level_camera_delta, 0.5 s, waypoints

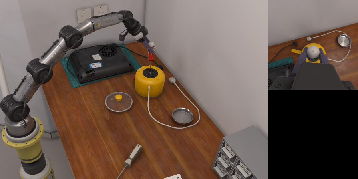R 119 898 1265, 57 81 12, 9 8 -99, 33. Camera 1934, 2 69 73, 100 -3 0

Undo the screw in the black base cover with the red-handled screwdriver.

R501503499502541501467
